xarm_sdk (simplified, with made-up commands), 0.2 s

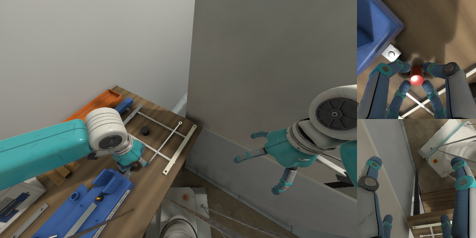R 242 -234 121, 0 -1 -100, 0 100 -1, 126, tips 0 -73 123, 72 0 123, 0 72 123, -72 0 123. L 274 153 21, 0 1 -100, 50 86 1, 32, tips 0 23 123, 22 0 123, 0 -23 123, -22 0 123. Base. Head 0 55. Camera 148 0 452, 57 0 -82, 0 -100 0
right.set_servo_cartesian([242.2, -233.9, 121.3, -179.4, -0.1, -179.9])
right.set_gripper_position(850)
right.move_thumb(0.0, -72.6, 123.2)
right.move_index(72.4, 0.0, 123.3)
right.move_middle(0.0, 72.4, 123.3)
right.move_ring(-72.4, 0.0, 123.3)
left.set_servo_cartesian([274.3, 152.6, 21.4, 179.5, -0.3, 149.7])
left.set_gripper_position(215)
left.move_thumb(0.0, 22.7, 123.1)
left.move_index(22.2, 0.0, 123.0)
left.move_middle(0.0, -22.6, 123.1)
left.move_ring(-22.2, 0.0, 123.2)
base.move(0.0, 0.0, 0.0)
head.move(-0.1, 55.0)

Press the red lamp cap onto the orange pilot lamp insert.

right.set_servo_cartesian([242.0, -233.8, 121.4, -179.4, -0.1, -179.9])
right.move_index(72.3, 0.0, 123.3)
right.move_middle(0.0, 72.3, 123.3)
right.move_ring(-72.3, 0.0, 123.3)
left.set_servo_cartesian([273.9, 152.6, 20.9, 179.5, -0.2, 149.7])
left.set_gripper_position(217)
left.move_thumb(0.0, 22.8, 123.1)
left.move_index(23.1, 0.0, 122.7)
left.move_middle(0.0, -22.9, 123.2)
left.move_ring(-22.4, 0.0, 123.0)
